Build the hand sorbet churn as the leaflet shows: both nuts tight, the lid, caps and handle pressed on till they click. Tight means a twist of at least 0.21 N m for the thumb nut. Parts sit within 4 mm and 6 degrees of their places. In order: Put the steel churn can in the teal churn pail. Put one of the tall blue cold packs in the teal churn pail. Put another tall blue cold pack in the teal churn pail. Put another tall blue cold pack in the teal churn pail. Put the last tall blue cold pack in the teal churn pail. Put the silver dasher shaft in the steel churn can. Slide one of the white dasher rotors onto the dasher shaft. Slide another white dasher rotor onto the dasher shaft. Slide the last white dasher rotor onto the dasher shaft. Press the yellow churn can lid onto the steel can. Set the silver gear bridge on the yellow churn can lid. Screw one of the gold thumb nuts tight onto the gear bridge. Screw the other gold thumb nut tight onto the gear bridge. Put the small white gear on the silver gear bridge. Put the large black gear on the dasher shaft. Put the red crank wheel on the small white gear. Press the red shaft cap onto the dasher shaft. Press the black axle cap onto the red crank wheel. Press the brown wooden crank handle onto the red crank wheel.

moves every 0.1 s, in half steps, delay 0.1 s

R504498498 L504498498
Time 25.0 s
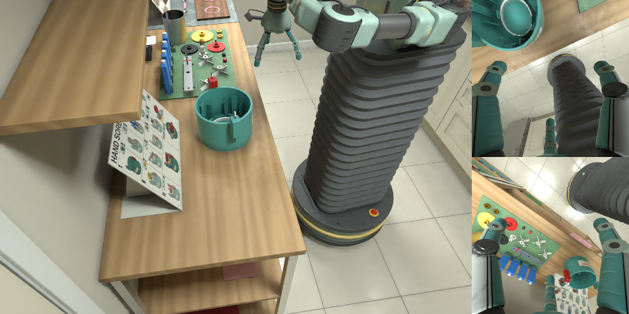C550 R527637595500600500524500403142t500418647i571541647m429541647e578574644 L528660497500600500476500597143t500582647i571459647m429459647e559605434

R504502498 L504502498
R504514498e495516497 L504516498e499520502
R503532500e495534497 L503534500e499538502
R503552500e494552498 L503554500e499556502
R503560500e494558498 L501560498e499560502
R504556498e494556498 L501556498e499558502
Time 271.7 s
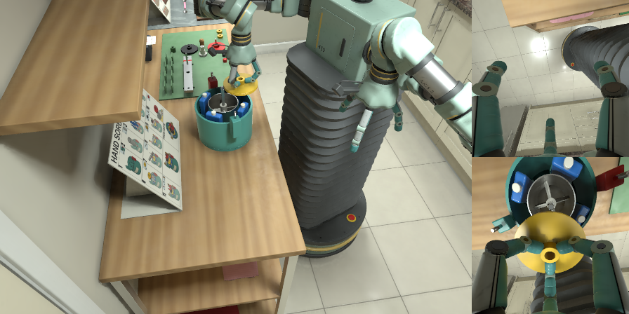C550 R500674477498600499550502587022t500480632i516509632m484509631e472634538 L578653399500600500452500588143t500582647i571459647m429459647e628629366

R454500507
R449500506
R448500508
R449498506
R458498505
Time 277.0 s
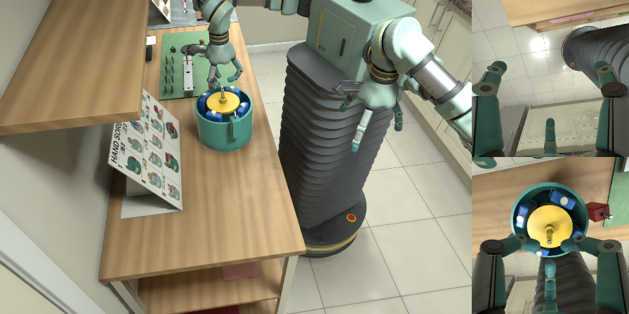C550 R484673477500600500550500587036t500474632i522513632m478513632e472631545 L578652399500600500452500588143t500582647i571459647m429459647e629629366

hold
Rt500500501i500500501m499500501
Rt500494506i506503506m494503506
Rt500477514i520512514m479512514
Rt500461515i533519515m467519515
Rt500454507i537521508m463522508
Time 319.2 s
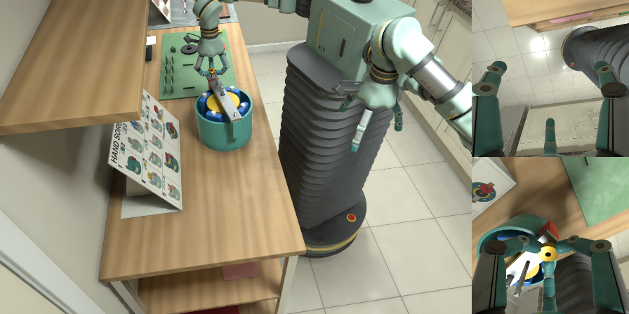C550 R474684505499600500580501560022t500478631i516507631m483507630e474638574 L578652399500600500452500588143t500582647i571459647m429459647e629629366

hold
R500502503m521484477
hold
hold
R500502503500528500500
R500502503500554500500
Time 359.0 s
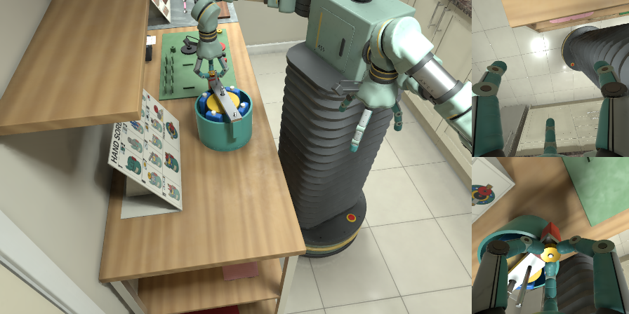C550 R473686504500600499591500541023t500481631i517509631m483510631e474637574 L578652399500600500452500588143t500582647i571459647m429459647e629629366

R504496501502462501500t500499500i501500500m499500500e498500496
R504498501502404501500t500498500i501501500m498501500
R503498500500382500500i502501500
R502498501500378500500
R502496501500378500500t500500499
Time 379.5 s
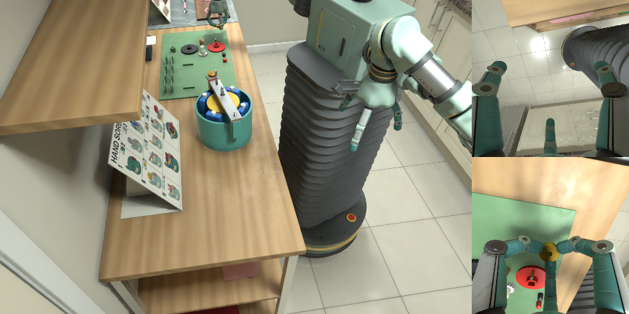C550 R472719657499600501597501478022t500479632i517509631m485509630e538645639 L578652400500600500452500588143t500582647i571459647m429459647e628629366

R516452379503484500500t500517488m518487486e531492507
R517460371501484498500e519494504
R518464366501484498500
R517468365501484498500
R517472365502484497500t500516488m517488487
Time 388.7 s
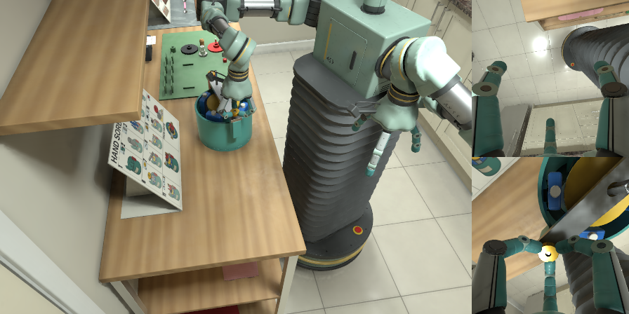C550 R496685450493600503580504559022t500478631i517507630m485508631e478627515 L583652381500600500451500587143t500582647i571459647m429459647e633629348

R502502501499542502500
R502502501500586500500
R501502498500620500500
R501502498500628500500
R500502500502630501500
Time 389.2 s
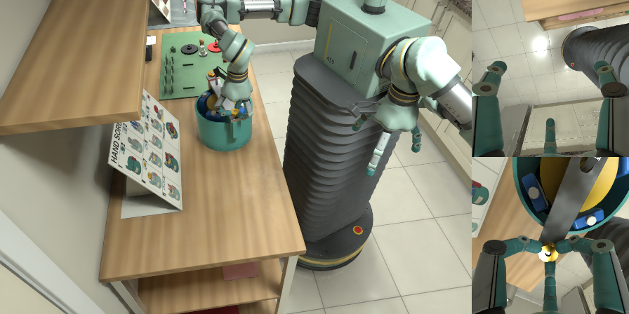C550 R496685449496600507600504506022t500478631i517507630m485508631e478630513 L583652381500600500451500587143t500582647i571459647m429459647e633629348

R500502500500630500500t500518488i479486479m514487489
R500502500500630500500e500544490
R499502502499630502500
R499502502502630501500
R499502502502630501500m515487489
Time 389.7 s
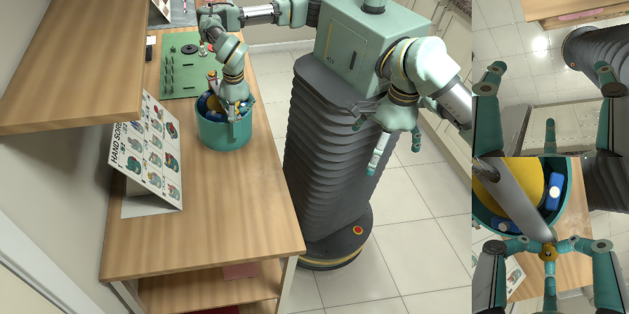C550 R496685449503600507561504421022t500478631i517507630m485508631e477639512 L583652381500600500451500587143t500582647i571459647m429459647e633629348

R498502503502630501500e502554501
R498502503500630500500
R498502503500630500500
R499502504500624500500t500514491i483489485m512490492
R499502504500588500500t500505497i494496496m504496498
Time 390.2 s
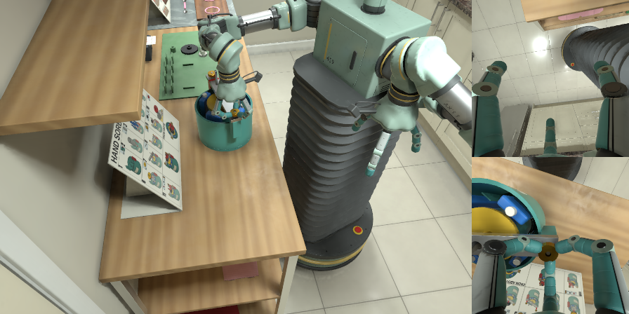C550 R495685448508600502471504404022t500478631i517507630m485508631e478649513 L583652381500600500451500587143t500582647i571459647m429459647e633629348

Rt500499500i501500500m500500501
Rt500498500i502501500m499501500
Rt500497500i502502500m498501500
hold
hold
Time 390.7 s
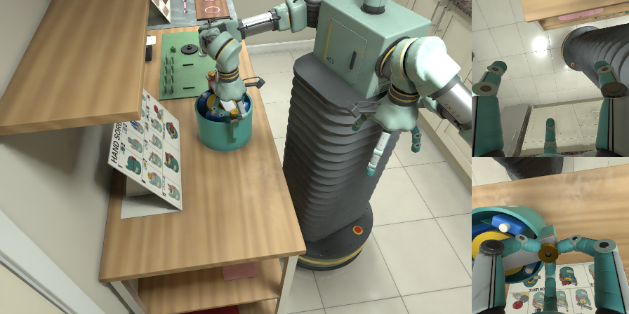C550 R495686448508600500453504412028t500475632i519508630m483510631e478652513 L583653381500600500451500587143t500582647i571459647m429459647e633629348

R502498504500502500500t500501500i501500500m499500500
hold
hold
R500498503500500500500
Rm500499499
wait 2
R503496502500454510500
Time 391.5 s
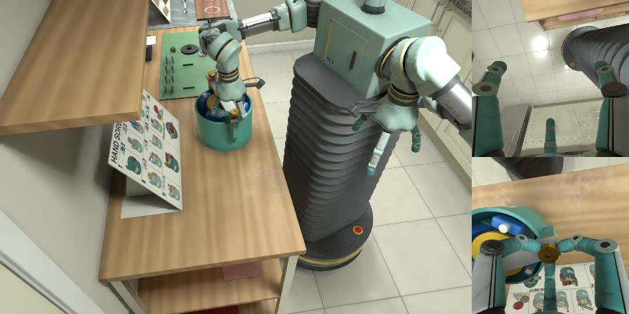C550 R495686449508600501452504412029t500475632i520509631m482509631e478652513 L583652381500600500451500587143t500582647i571459647m429459647e633629348

R503496502499410516500
R503496502497374518500
R502496504497368508500
R502496504499366502500m500500501
R501496506500368500500
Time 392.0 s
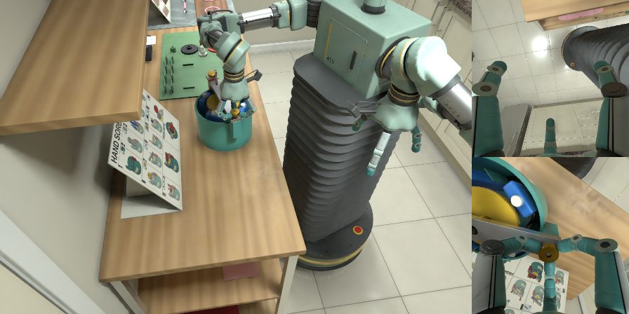C550 R495686449499600501531502405029t500475632i520509631m482509631e477643514 L583652381500600500451500587143t500582647i571459647m429459647e633629348

R502498504500366500500e497470508
R500498503500366500500m501500500
R500498503500366500500
R500496503500366500500
R501496506498366499500i499499500
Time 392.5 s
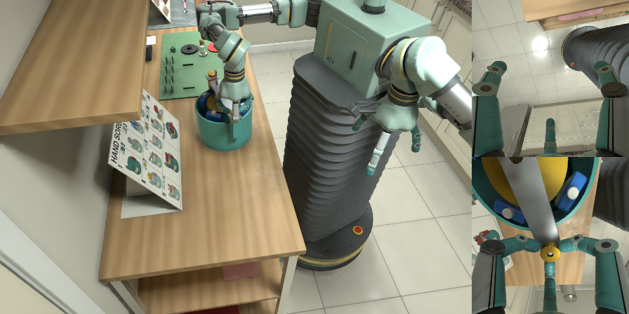C550 R495686449498600500597502476029t500475632i521510631m482509631e477635516 L583652381500600500451500587143t500582647i571459647m429459647e633629348

R499496504498366499500
R499496504498366499500
R500498503500366500500i498499499
R500496503500366500500i498498499
R500498503500366500500
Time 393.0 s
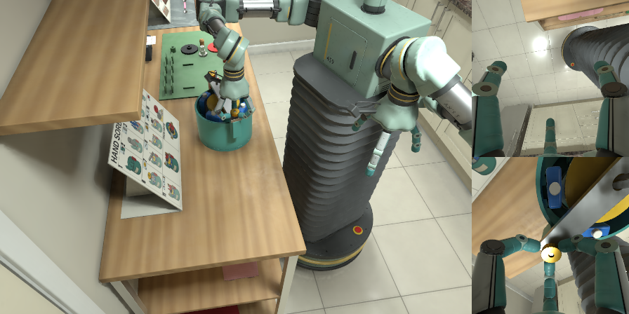C550 R495686449500600499572501569029t500475632i520510631m481509632e477628518 L583652381500600500451500587143t500582647i571459647m429459647e633629348

R500496503498366499500m501501499e502480504
R500496503498366499500i498497498
R500496503498366499500m502500499
R500496503500366500500
R500496503499366502500i499497499
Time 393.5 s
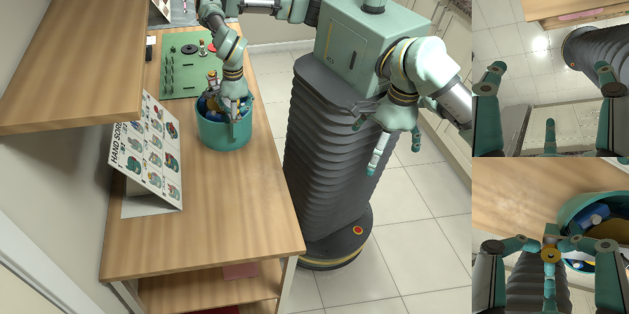C550 R495685449501600499480501598030t500475632i520509631m481510632e478623518 L583652381500600500451500587143t500582647i571459647m429459647e633629348

R502498501499366502500i498497499m504500499
R500498503500366500500m504500498
R500498503500366500500i499499499
R500496503500366500500i499500499m504499498
R502496501500366500500
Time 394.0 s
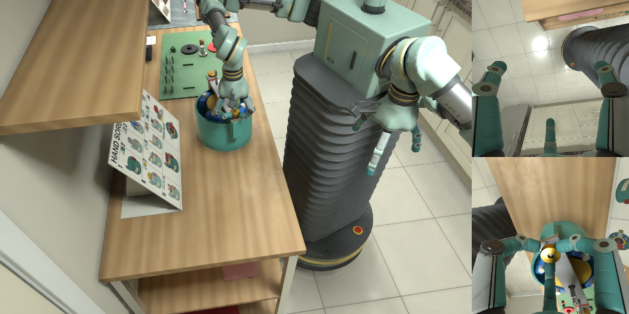C550 R495685449501600500407501536028t500475632i519507630m481510631e479617517 L583652381500600500451500587143t500582647i571459647m429459647e633629348

R502496501500366500500i499501500
R502496501501366498500
R502496501500364500500m505500498
R502496501500364500500i500501500
R503498502500364500500
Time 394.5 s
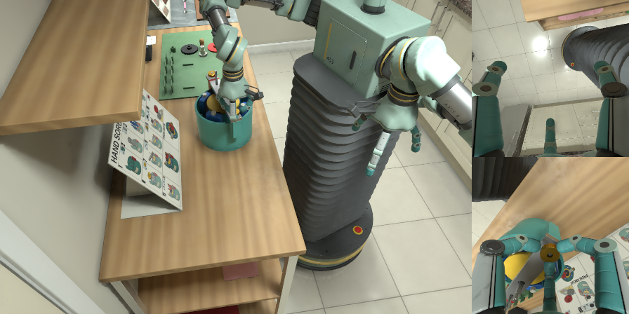C550 R495685449500600501420501440028t500475632i519508630m483510631e481612516 L583652381500600500451500587143t500582647i571459647m429459647e633629348

R502498504501380498500t500505501i498502503m500500501
R502498504500456500500t500503500i498501501m502498500
R502498504500542500500t500509496i489496495m510493494e494516501
R502498504500608500500t500513491i483491486m518489486
R502498504500630500500t500510494i487493491m514491490
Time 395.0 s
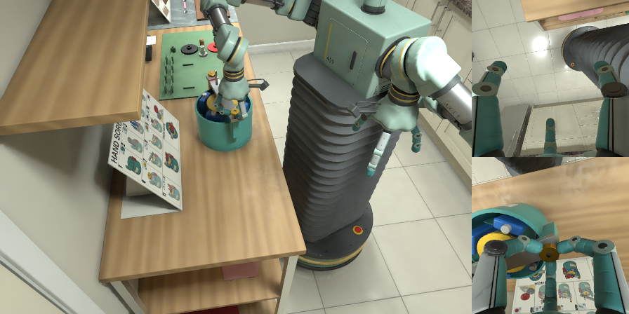C550 R495685449500600502433502426023t500479631i516509630m484510631e481613516 L583652381500600500451500587143t500582647i571459647m429459647e633629348

R500496503500634500500i489494493
R502498504500634500500
R502498504500634500500m514491490
R502498504500634500500t500508495m513492491
R503498502500634500500t500507496i490496494m512492492
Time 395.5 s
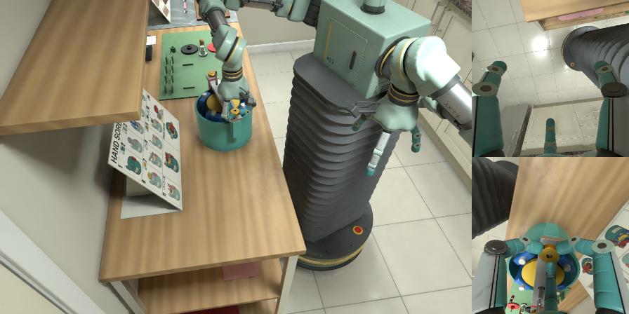C550 R495685449502600501402502517022t500480631i516508630m484511631e479617517 L583652381500600500451500587143t500582647i571459647m429459647e633629348

R503498502499634502500i491496495m511492493
R503496502499634502500t500506497m510492493
R503496502499634502500i491497495
R503496502500634500500t500505497m509493494
R504496501500634500500i492497495
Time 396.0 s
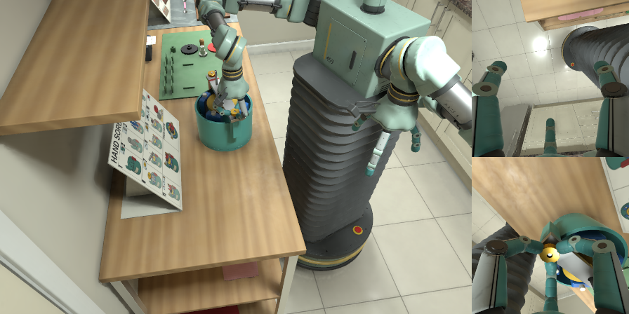C550 R495685449501600499462502593023t500480631i517509631m484511631e478621518 L583652381500600500451500587143t500582647i571459647m429459647e633629348

R504496501500634500500e495532497
R504496501500634500500t500504498
R502498501500634500500
R502496501500634500500
R502496501502634501500
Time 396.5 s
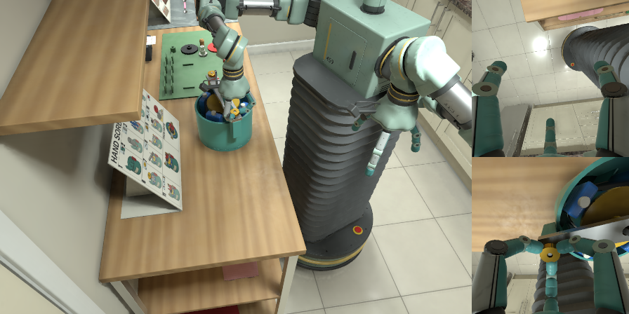C550 R495685449501600498549501587023t500479631i518508631m485511631e477626518 L583652381500600500451500587143t500582647i571459647m429459647e633629348

R502498501502636501500
R502498501502636501500t500505497i490498495
R502498501499634502500
R502496501499634502500
R502496501500634500500t500506497i490497495m509492493
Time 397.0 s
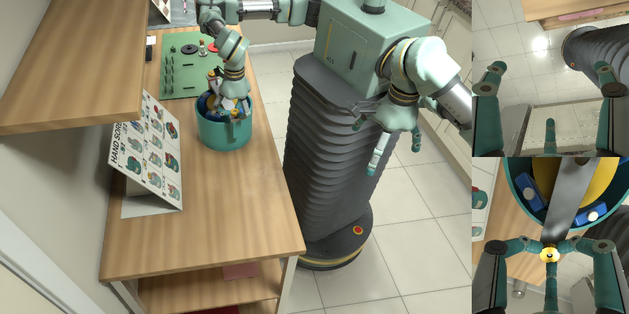C550 R495685449498600499600502504023t500479631i517509631m485511631e477632517 L583652381500600500451500587143t500582647i571459647m429459647e633629348

R500498500500634500500e500538486
R500498500500634500500
R502498501500634500500
R500498503500634500500
R500496503500634500500
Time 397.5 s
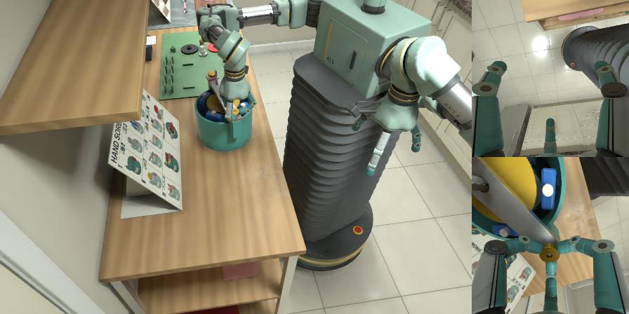C550 R495685449499600501548501412023t500479631i517508631m484511631e477641515 L583652381500600500451500587143t500582647i571459647m429459647e633629348

R500496503500634500500
R500498503500634500500
R500498503500628500500e506546487
R502498504500590500500
R502498504500546500500t500505497i491498495m509493494
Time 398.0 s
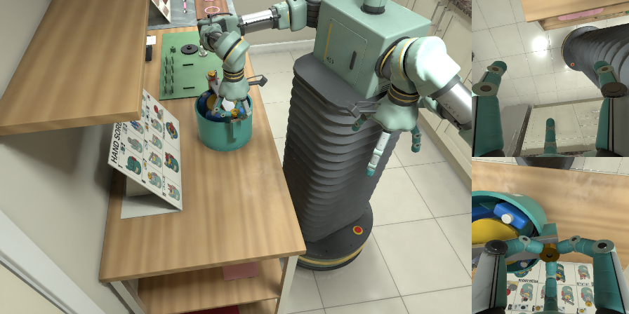C550 R495685449500600502457502410023t500479631i517508631m484511631e478649512 L583652381500600500451500587143t500582647i571459647m429459647e633629348

Rt500504498i493499497m507494495
R502496504500502500500t500502499i495500498m506495497
Rm506495496
R502498504500492500500i496500498m505496497
R502498504497454500500t500501499i498499499m502498498
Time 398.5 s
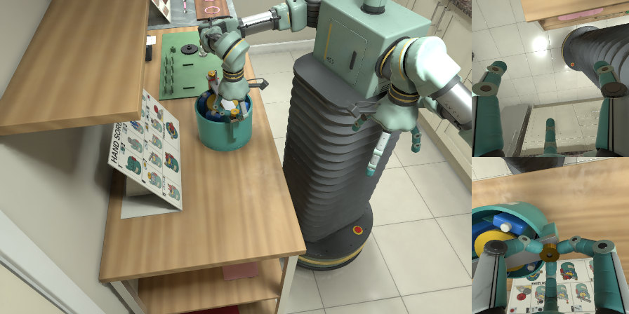C550 R495685449500600502453502412024t500479632i517509631m484511631e478650512 L583653381500600500451500587143t500582647i571459647m429459647e633629348

R502498504494412501500t500499500i501500500m500500499
R502498504496380499500t500498500i502500500m499501500
R500498503497368500500t500498500i502501500m499501500e496472509
R500498503500366500500
R500496503500366500500
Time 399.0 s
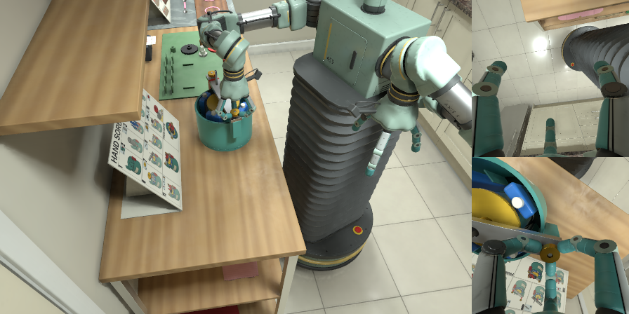C550 R495686449500600500531500405029t500476632i519510631m481512632e477644515 L583652381500600500451500587143t500582647i571459647m429459647e633629348

R502496504500366500500
R500496503500366500500
R502496504498366499500
R499496504498366499500
R499496504498366499500i501500500m499500500
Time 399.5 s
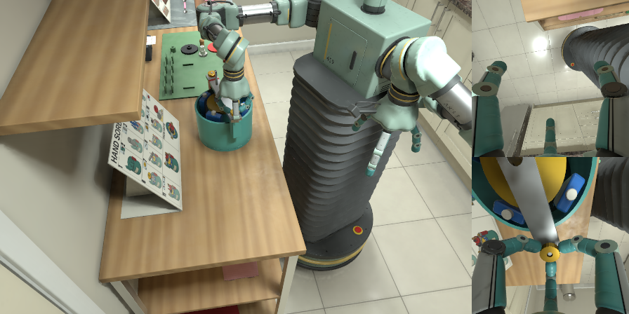C550 R495685449500600500597500476029t500476632i519511631m481512631e477636517 L583652381500600500451500587143t500582647i571459647m429459647e633629348

R500498503500366500500e502470501
R502498504500366500500i501501501
R503498502500366500500
R500496503498366499500
R500496503498366499500m499500500
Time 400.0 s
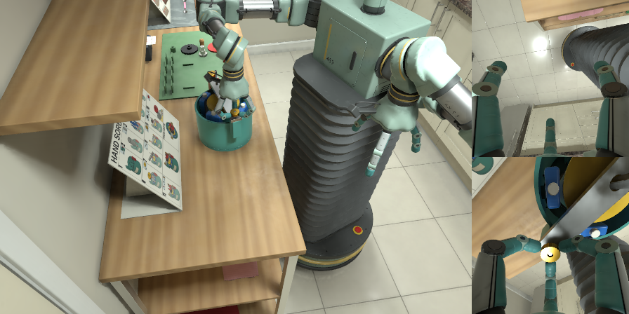C550 R495685449501600500572499569031t500476632i520511632m481512632e477629517 L583653381500600500451500587143t500582647i571459647m429459647e633629348

R500496503498366499500t500500501m499500501
R502498504499366502500
R500498503499366502500m499500501
R502498504499366502500
R502496504500366500500
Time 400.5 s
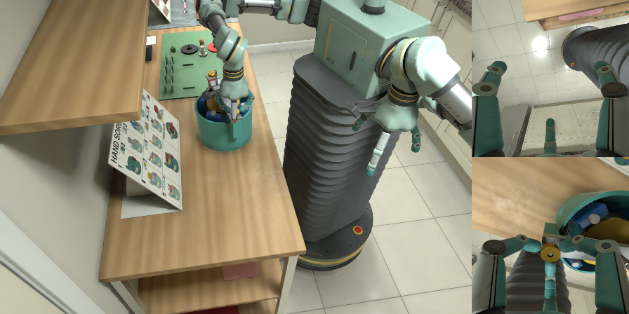C550 R495685449500600501490499599031t500476632i520512632m479512632e478623517 L583652381500600500451500587143t500582647i571459647m429459647e633629348

R502496504500366500500e503484500
R500498503500366500500
R500498503500366500500
R500498503500366500500
R502496504501366498500
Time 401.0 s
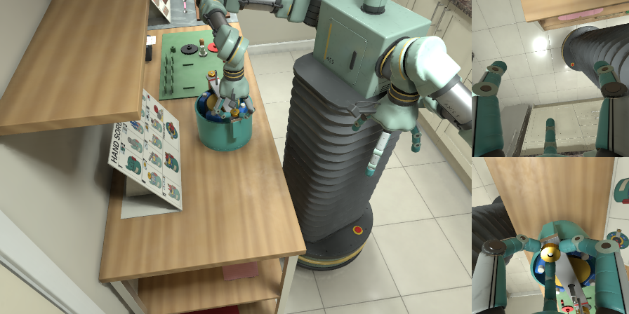C550 R495685449499600501406499535031t500476633i520512632m479512633e479617517 L583652381500600500451500587143t500582647i571459647m429459647e633629348

R502496504501366498500
R500496503500366500500
R500498503498366499500
R500498503498366499500
R501498506500366500500
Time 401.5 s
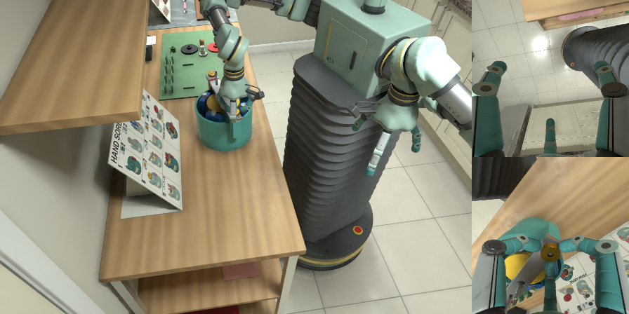C550 R495685449499600500415500448031t500476633i520512632m479512633e480614517 L583652381500600500451500587143t500582647i571459647m429459647e633629348

R499498504500380500500t500504500i497498500m504498500
R500496503500456500500t500505498i494497497m507496497
R500498503500542500500t500503500i498499500m503499500
R502498504500608500500t500504498i494496496m506497496
R502498504500630500500t500508496i488493493m511493492
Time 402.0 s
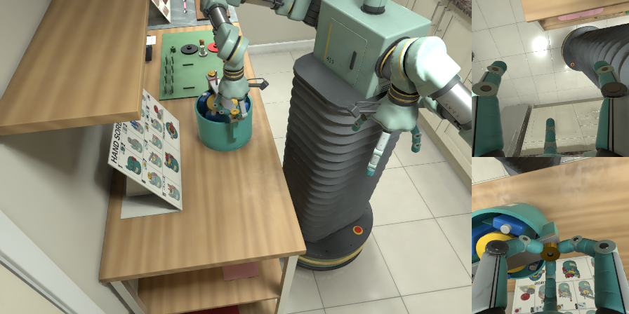C550 R495685449499600500433500426025t500480632i518510632m483511632e481612517 L583653381500600500451500587143t500582647i571459647m429459647e633629348

R502498504500634500500t500510494i486492491m513490490
R502498504500634500500m513490490e493526500
R502496504500634500500m512491491
R502496504499634502500t500507495i489494493m510492492
R502496504499634502500t500506496i491495494m509492494
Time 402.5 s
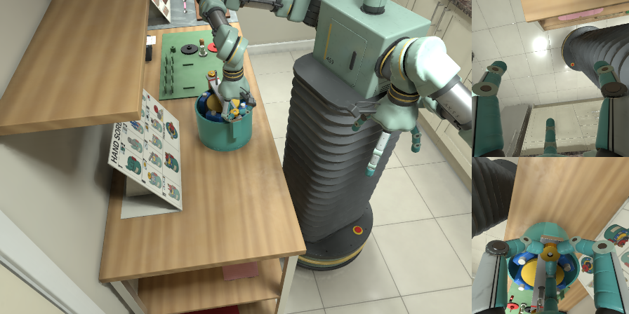C550 R495685449500600501401500517023t500480631i517510631m484510631e479617517 L583653381500600500451500587143t500582647i571459647m429459647e633629348

R502496504499634502500t500505497i492495495m507493495
R503496502500636500500
R503496502500636500500i493496496m506494496
R503496502500634500500t500505497
R502498501500634500500i494497496
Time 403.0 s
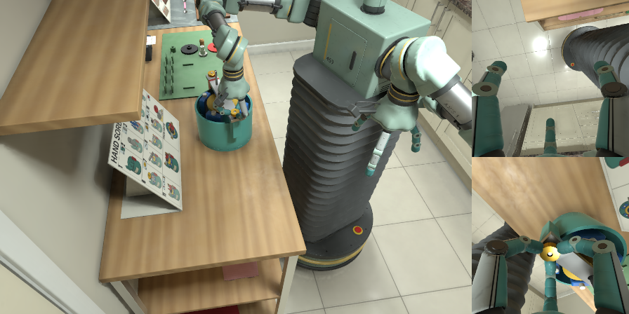C550 R495685450500600500462500593023t500480631i517510631m483510632e478621518 L583652381500600500451500587143t500582647i571459647m429459647e633629348

R500498503500634500500m505494496e495530497
R500498503500634500500i494497497
R500498503500634500500
R500498503500634500500
R500498503500634500500
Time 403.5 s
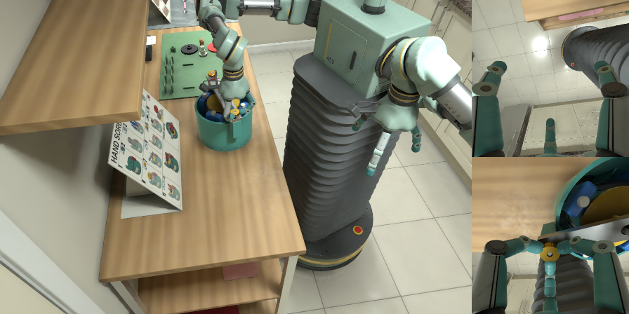C550 R495685449501600500558500581024t500480631i517510631m483510632e477627518 L583652381500600500451500587143t500582647i571459647m429459647e633629348

R500498503502634501500e497534493
R500498503500634500500
R500498503500636500500
R500498503500636500500
R499498504500634500500i494495496m507494495
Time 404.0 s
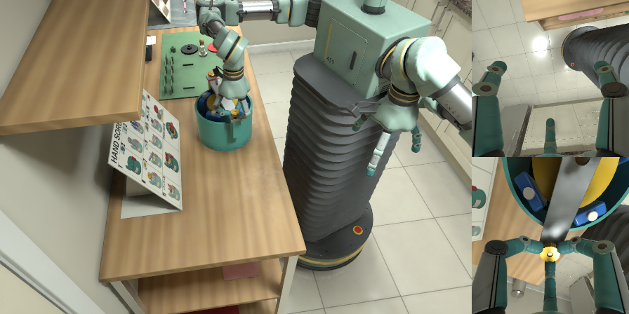C550 R495685449500600499600500494024t500480631i516510631m483510632e477635517 L583653381500600500451500587143t500582647i571459647m429459647e633629348

R499498504500634500500
R499498504500634500500
R499498504500634500500e503538485
R501498506500634500500
R501498506500634500500
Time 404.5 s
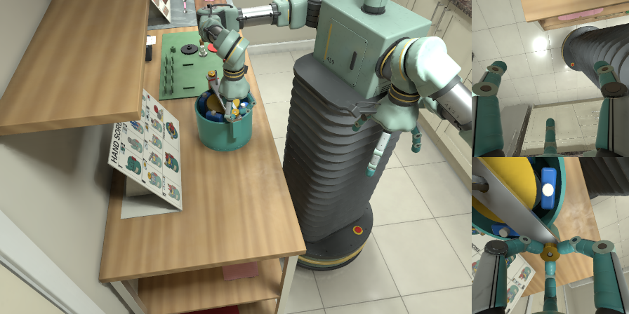C550 R495685449499600499548500413023t500480631i517510631m483510632e477642516 L583653381500600500451500587143t500582647i571459647m429459647e633629348

R501498506500636500500
R501498506500636500500
R501498506500628500500e508542481
R503498507500590500500
R504498505
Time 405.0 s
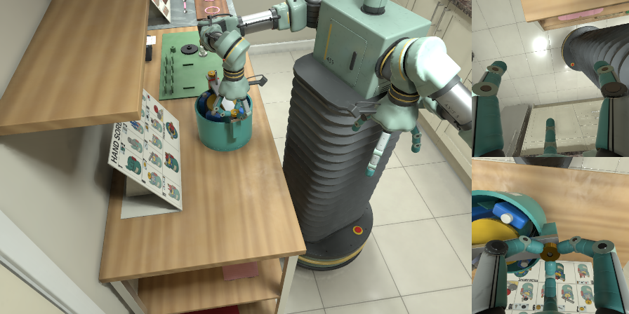C550 R495685449499600500457500410023t500480631i517510631m483510632e478650513 L583652381500600500451500587143t500582647i571459647m429459647e633629348

hold
hold
hold
R503496507501454498500t500503499i497498498m503496498
R501496506501410498500t500499500i499500500m501500500
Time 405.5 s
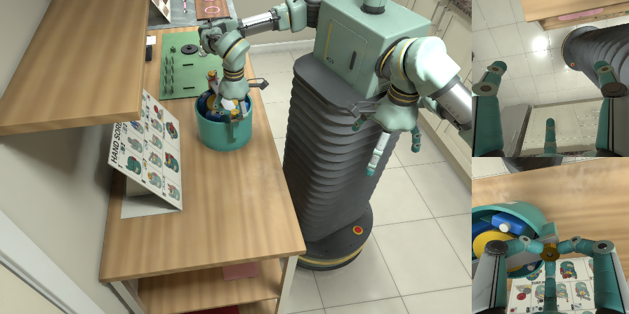C550 R495685449499600500456500410024t500480631i517510631m483510632e478651513 L583653381500600500451500587143t500582647i571459647m429459647e633629348

R501498506500374497500t500498500i501500500m499501500
R502498504500364497500t500497500i503500500m498502500
R502498504500362500500e495452511
R502498504500362500500
R502498504500364500500
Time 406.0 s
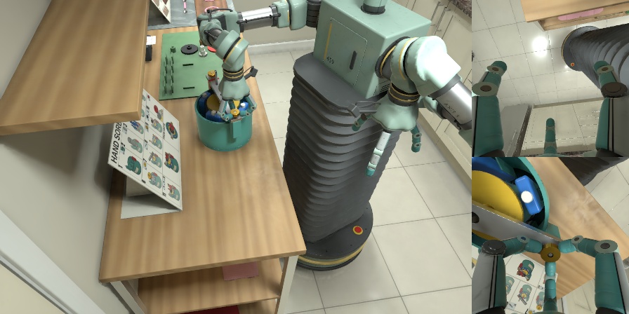C550 R495685449500600500549500413030t500477631i520511632m480511632e477641515 L583652381500600500451500587143t500582647i571459647m429459647e633629348

R502498504500366500500
R500496503500366500500
R500496503498366499500
R500498503500366500500i501501500m499500500
R502498504500368500500
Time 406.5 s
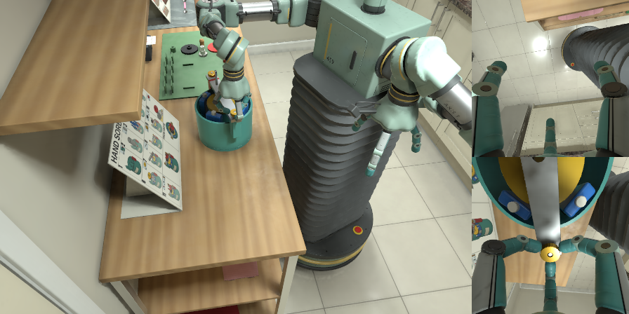C550 R495685449500600500600500496030t500476632i520511632m480512632e477633517 L583653381500600500451500587143t500582647i571459647m429459647e633629348

R502498504500366500500t500500501
R500496503500366500500i500500501
R500498503498366499500t500499501i500500501
R500496503498366499500
R502498504500366500500e504478498
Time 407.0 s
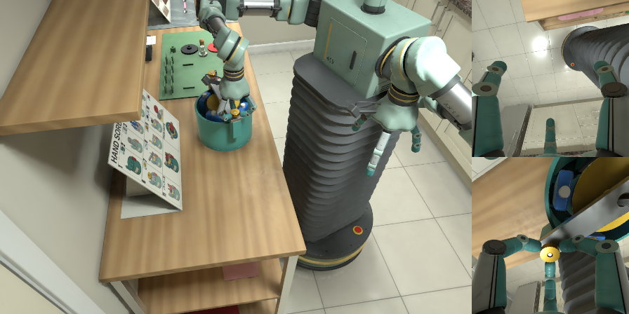C550 R495686449500600500565500576032t500476633i521512633m479512632e477627517 L583652381500600500451500587143t500582647i571459647m429459647e633629348

R500496503500366500500
R502498501500366500500
R500498503500366500500
R502498504498366499500
R502496504498366499500
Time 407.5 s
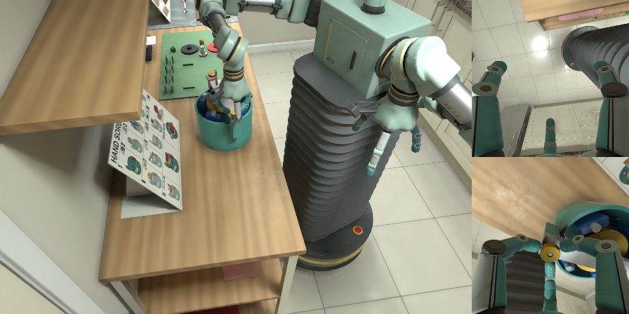C550 R495685449500600500461500592032t500476633i521512633m479512632e478620518 L583652381500600500451500587143t500582647i571459647m429459647e633629348

R500498503498366499500
R500496503500366500500
R500498503500366500500
R500496503500366500500
R500498503500366500500
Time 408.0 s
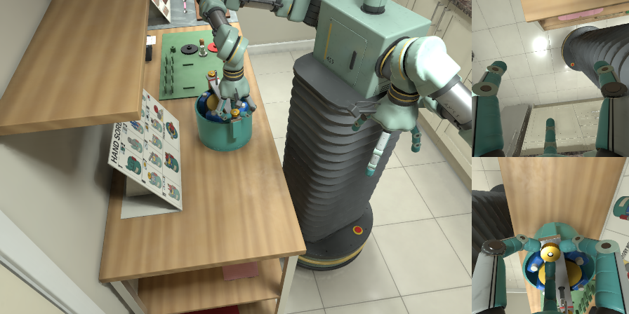C550 R495685449500600500403500526032t500476633i521512633m479512632e479616517 L583652381500600500451500587143t500582647i571459647m429459647e633629348

R500498503500366500500
R502498504498366499500
R502498504498366499500
R502498504500366500500
R500496503500380500500t500505500i496498500m503498501
